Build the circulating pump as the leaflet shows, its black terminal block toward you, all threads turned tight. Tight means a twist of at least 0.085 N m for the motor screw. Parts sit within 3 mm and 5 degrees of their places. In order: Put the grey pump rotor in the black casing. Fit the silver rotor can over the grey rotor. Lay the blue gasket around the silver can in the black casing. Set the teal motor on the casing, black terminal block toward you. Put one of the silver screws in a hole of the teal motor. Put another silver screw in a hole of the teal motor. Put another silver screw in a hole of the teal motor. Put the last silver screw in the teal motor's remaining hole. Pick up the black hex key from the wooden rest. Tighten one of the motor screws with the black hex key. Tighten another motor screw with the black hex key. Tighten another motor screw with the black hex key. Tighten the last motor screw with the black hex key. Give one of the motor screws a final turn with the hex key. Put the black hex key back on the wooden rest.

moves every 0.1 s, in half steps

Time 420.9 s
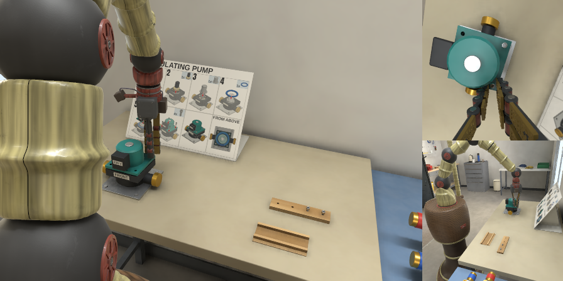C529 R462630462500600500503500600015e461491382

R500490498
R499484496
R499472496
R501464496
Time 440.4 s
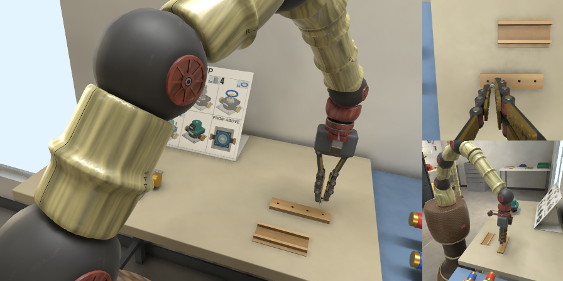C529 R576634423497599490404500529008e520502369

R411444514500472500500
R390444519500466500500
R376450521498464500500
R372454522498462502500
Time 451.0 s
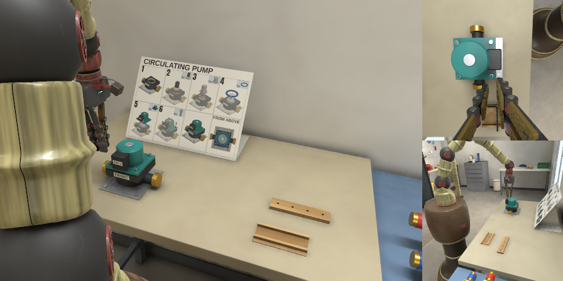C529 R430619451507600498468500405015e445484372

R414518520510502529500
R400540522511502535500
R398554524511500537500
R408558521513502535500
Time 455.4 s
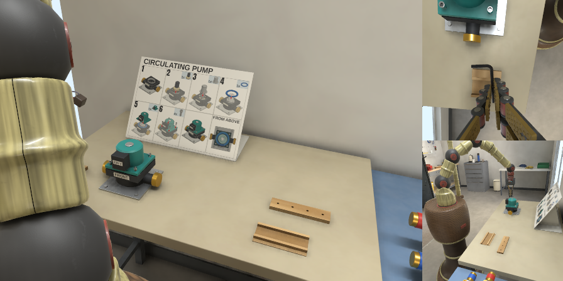C529 R401629458506600499480500402005e430495381

R544456484491482447500
R544458484493482448500
R546462484495484448500
R546462484497484448500
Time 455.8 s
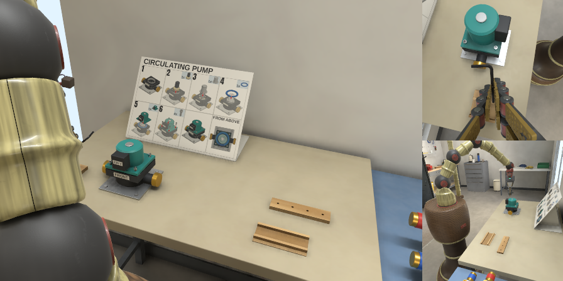C529 R409622456536593497490500400005e424497380

R548464483497482446500
R548464483499482446500
R548466483501484447500
R550468483503484447500
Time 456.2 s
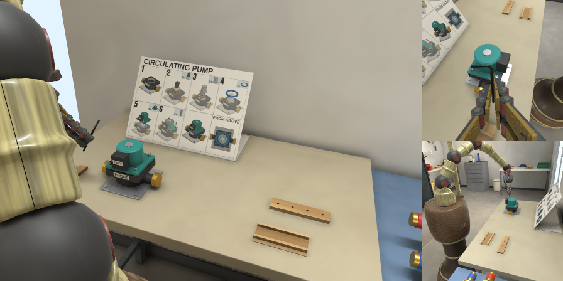C529 R418616453566575501502500400005e417500379

R550470483503484447500
R548480483505482449500
R544490486506484453500
R537506487506486459500
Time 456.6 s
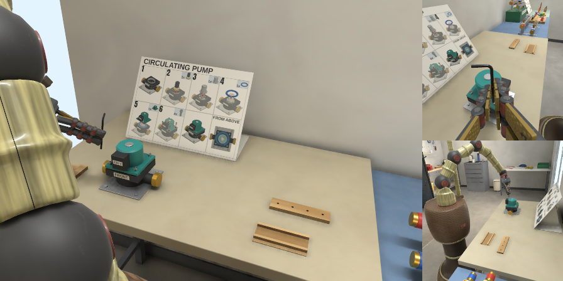C529 R429612451588546513515500401005e411504379

R527520490506490469500
R515530494503494479500
R507530495501496490500
R503524495501498496500
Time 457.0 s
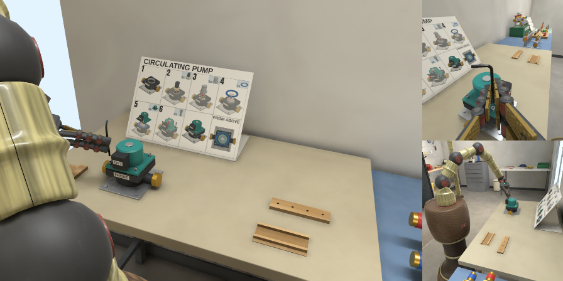C529 R431618450592534518519499402005e407512382

R501516496
hold
hold
hold
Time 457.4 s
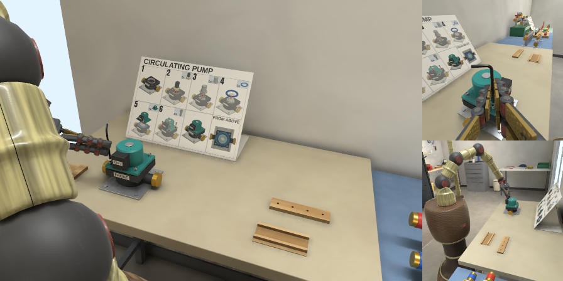C529 R431620450592534518519500402005e406514382

R500498498
R500500500
R502504500
R502504498
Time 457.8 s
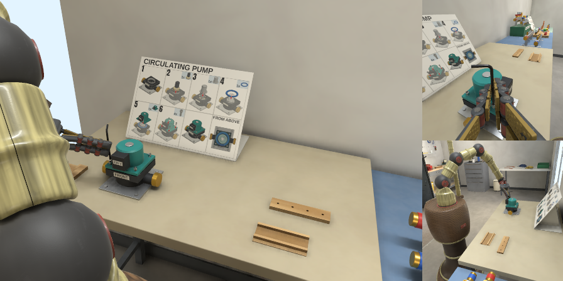C529 R431621450592534518519500402005e406515383

R501506496
R499504496
R500506498
R500504498
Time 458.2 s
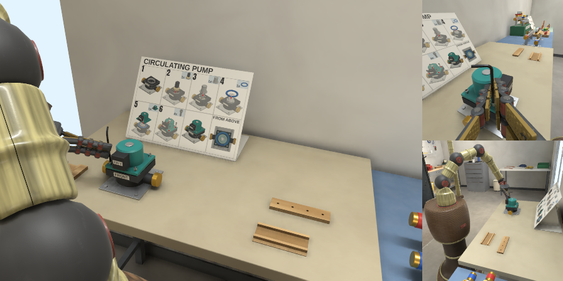C529 R431622450592534518519500402005e406516383

R502502498
hold
hold
R501496496500500500510
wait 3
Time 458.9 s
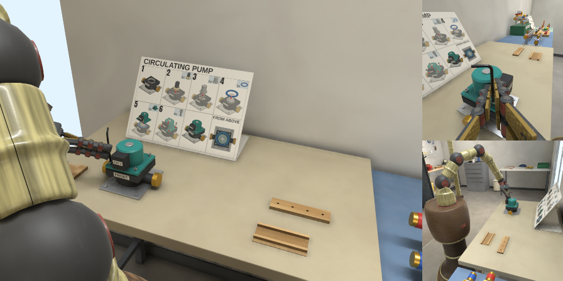C529 R431623450592534518519500402005e406516384

hold
hold
hold
hold
hold
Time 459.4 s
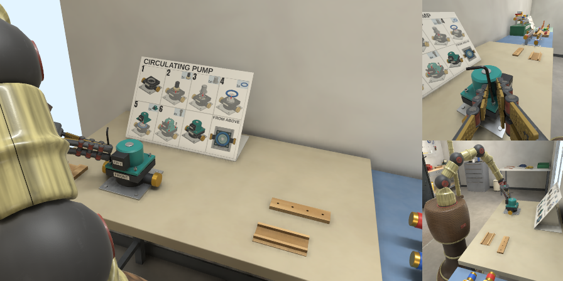C529 R431623450592534518519500402016e406516384

hold
R495496497
R487494496
R477490493
R468486490
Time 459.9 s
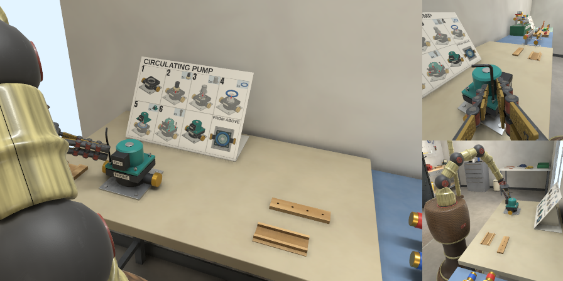C529 R429623450592534518519500402016e404516383

R464482489501506504500
R462480487499512508520
R470474490498520514500
R479470491497528521500
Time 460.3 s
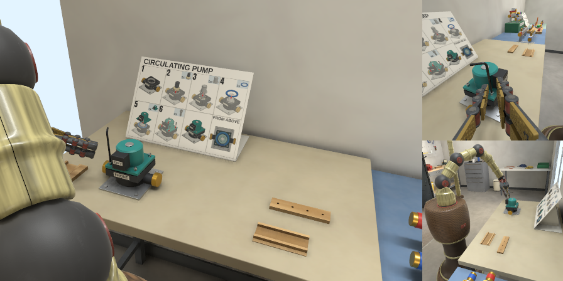C529 R422620448592537513514500401016e403515382

R489462493498536529500
R493460495500542532500
R499456496505546534500
R502458498507548533500
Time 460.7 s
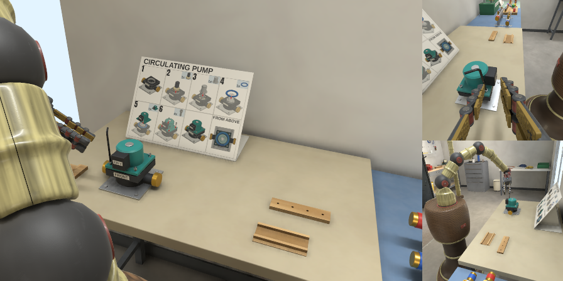C529 R420613447583554491489500401032e410510384

R504456499509548535500
R506458499511548535500
R510456503514548532500
R516460502516550532500
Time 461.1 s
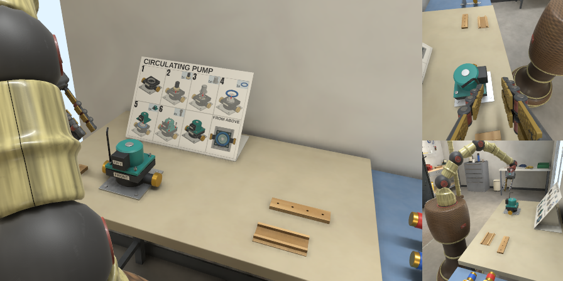C529 R420606448562573471457500410036e422502385

R521462507520550532500
R527468508522552529500
R530474512526552527500
R534482514530552524500
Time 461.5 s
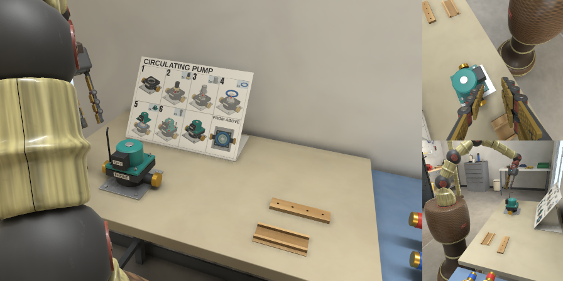C529 R425599450533588466428500431036e436492382

R534492514533552522500
R534502512533552520500
R528510510532548516500
R521514509528540512500
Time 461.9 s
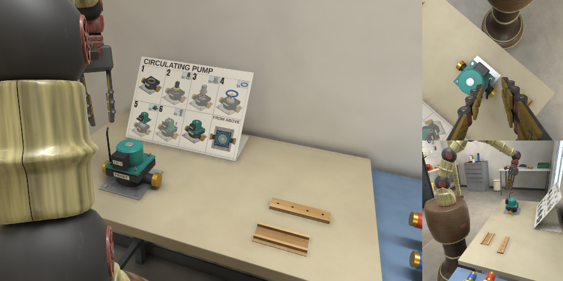C529 R432600453507598481406500465036e447483373

R513514504521530507500
R508510501515520504500
R502504500
Re499496508
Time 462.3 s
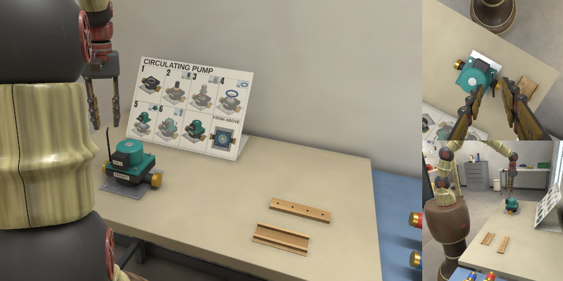C529 R434602454502600492402500480036e449481369

R502498498500500500500
R501498496
hold
hold
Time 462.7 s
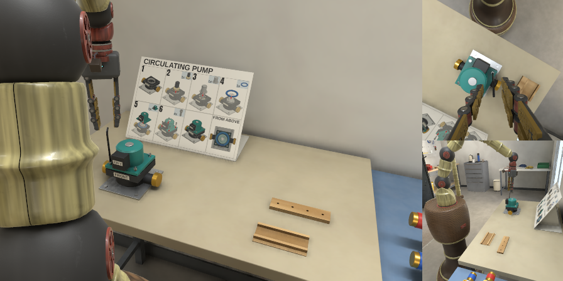C529 R434603454502600492402500480036e449480369

R499500496502498500486
R499506496
R499516496500496500500
R501524496498494500500
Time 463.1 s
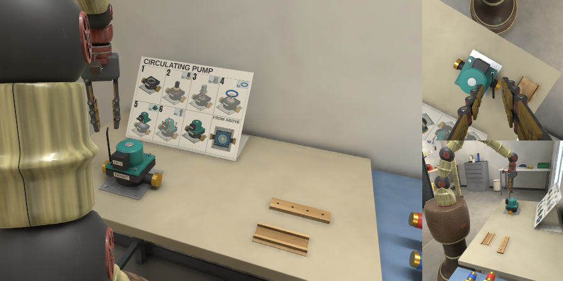C529 R434604454502600492402500479036e449481370

R501530496498492500500
R501528496500494502500
R499520494500494502500
R501510496
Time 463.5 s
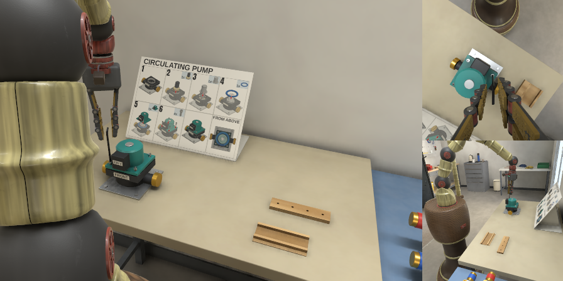C529 R434610454501600491403499475022e449483372

R501502496
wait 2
R500496498
hold
R500496498500500500478
hold
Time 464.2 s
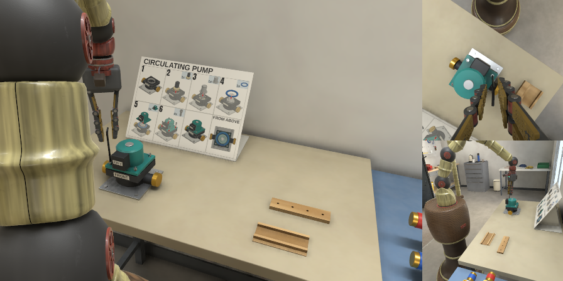C529 R434611454501600491404499474022e449483373

hold
hold
hold
hold
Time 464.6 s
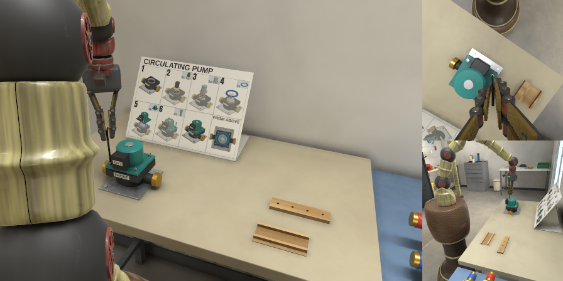C529 R434611454501600491404499474005e449483373

hold
hold
hold
hold
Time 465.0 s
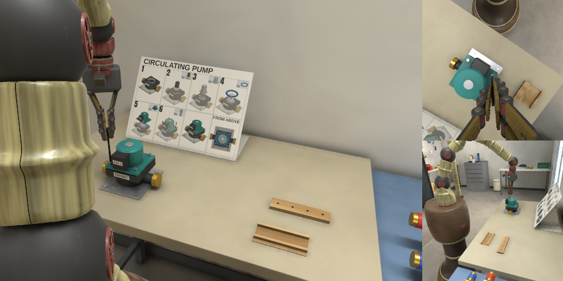C529 R434611454501600491404499474004e449483373

hold
hold
R502496488510500501500
R504496481518508502500
R506496483516548502500
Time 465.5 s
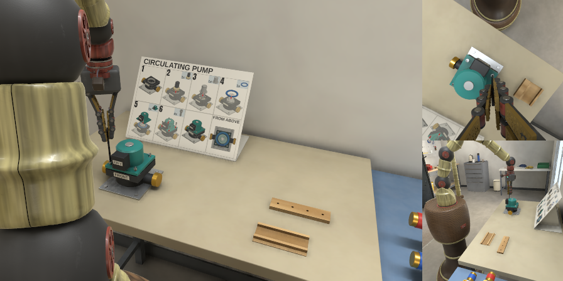C529 R434611452500600499402500478004e449481368

R509496491506592501500
R508498497498618500500
R508498497496622501500
R507498493498624500500
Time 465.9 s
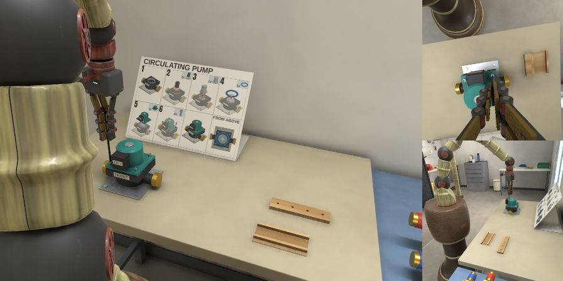C529 R436611452500600499416500554004e450480367

R509496491500624500500
R507496489500624500500
R505496489500624498500
R503496490498624498500
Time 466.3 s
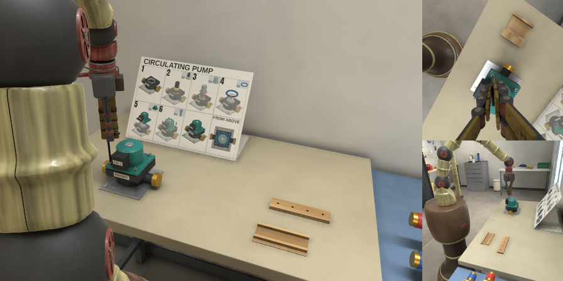C529 R436611450500600500487500599004e451479366

R501496490498624498500
R501496490498624500500
R498496488498624500500
R497496490498624500500
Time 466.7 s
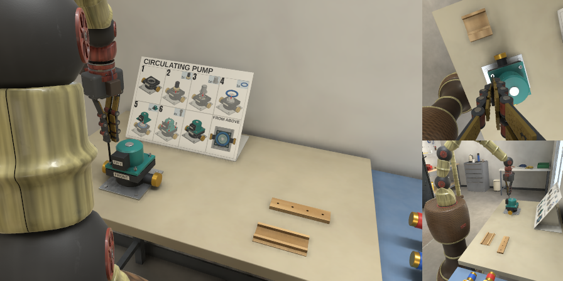C529 R436611449499600500567500574004e451479365

R497496490498616498500
R497496492498576498500
hold
R499496496500506500500
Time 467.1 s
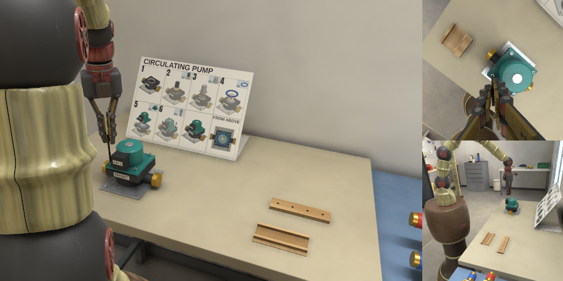C529 R435611448500600500592500538004e450479364

hold
hold
R502488498498492500500
R502482498498478500500
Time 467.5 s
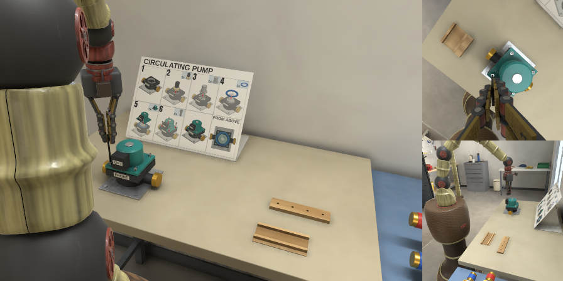C529 R436611448500600500592500539004e450479364

R504484499500440498500
R506492499502402498500
R504496501502380500500
R505496503500376500500
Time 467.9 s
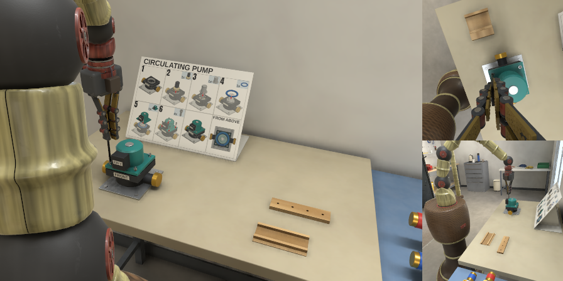C529 R436610449500600500546500589004e451478364

R503496506500376500500
R501496506502374500500
R499496504502374500500
R498496502502374500500
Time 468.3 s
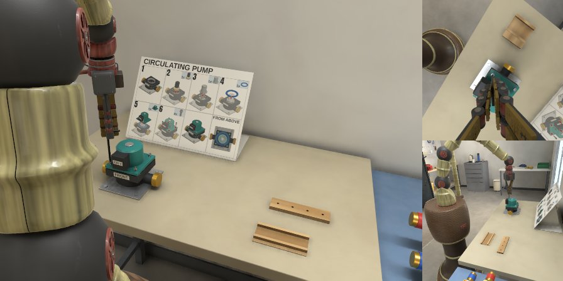C529 R436609451500600500462500592004e451479365

R496496503500376500500
R496496503500376500500
R494496503502374498500
R494496501502374500500
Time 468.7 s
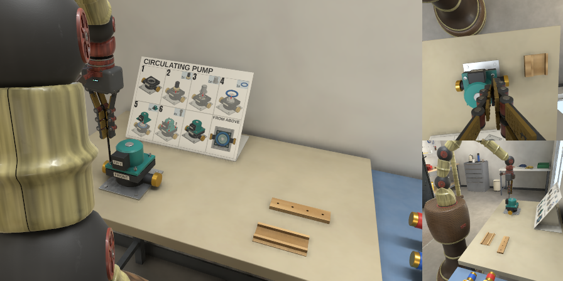C529 R435610452500600500405500530004e450479366

R494496497502374500500
R493496495502376500500
R493496495502374500500
R493496493502374498500
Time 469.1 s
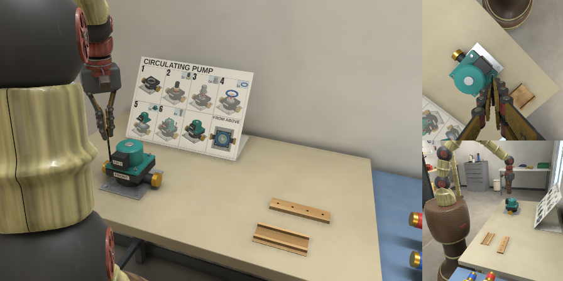C529 R434609451500600500410500456004e450479365

R495496493500374498500
R495496491500376498500
R497496490500376500500
R499496490502374500500
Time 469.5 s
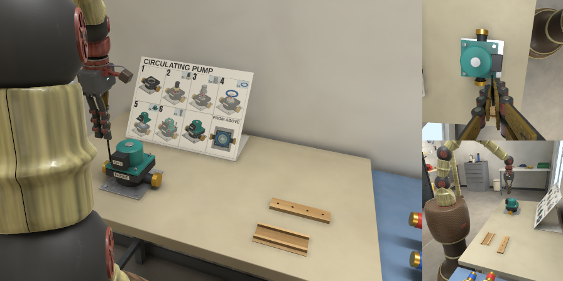C529 R433609450500600500476500403004e449479365

R503496490502374500500
R505496489500374500500
R505498489500374500500
R505500491500382500500
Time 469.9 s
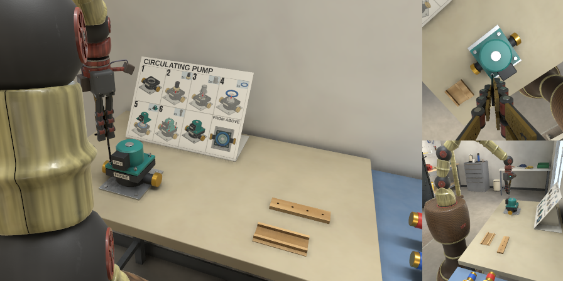C529 R434609449500600500559500419004e450479364

R503502494502424500500
R501502496502468500500
R499504496
R499504496
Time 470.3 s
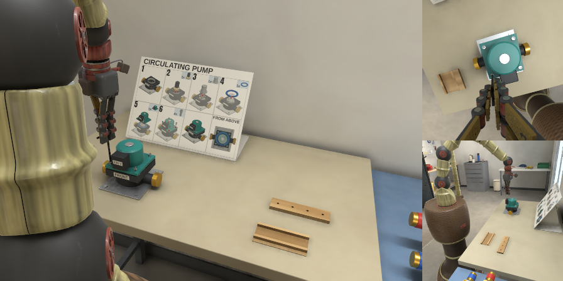C529 R434611449500600500583500444004e450479364

Re495500521
R502498498
hold
hold
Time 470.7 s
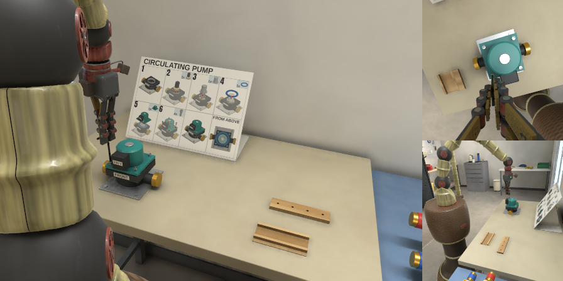C529 R434611449500600500583500444004e450479365

hold
R498498498500548500500
R496498501500598500500
R496498503498624500500
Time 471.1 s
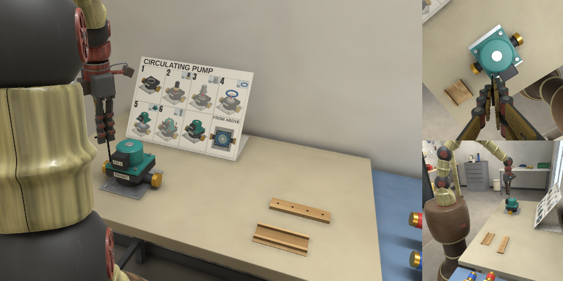C529 R433611449500600500552500415004e449479365

R499498504498626500500
R501498504498626500500
R503496504500626500500
R505496503500628500500
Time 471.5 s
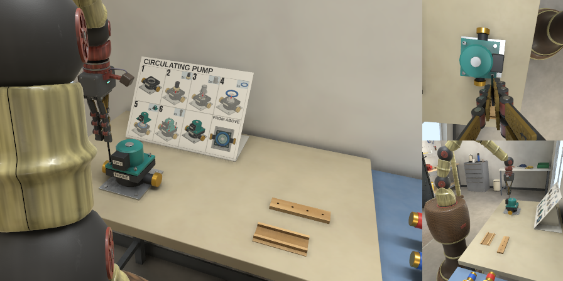C529 R433611451500600500468500405004e449480366

R504496501500628500500
R506496501498626500500
R508496501498626500500
R508496499498628500500
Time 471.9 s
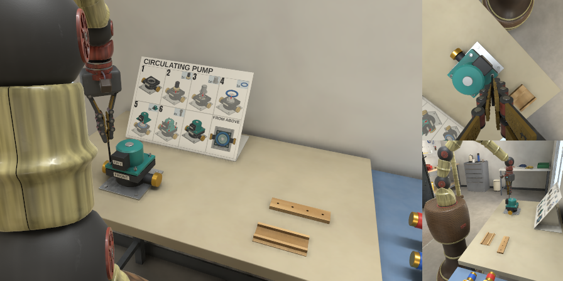C529 R434612452499600500406500465004e450480367

R508496497498628500500
R509496495500626500500
R509496493498626500500
R507496493498626500500
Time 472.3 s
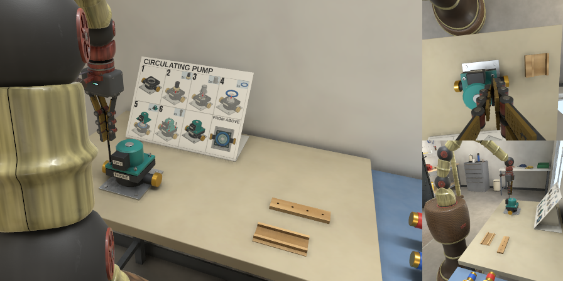C529 R436612452500600501408500540004e450480366

R507496491498628500500
R505496491498628500500
R505496489498626500500
R503496490498626500500
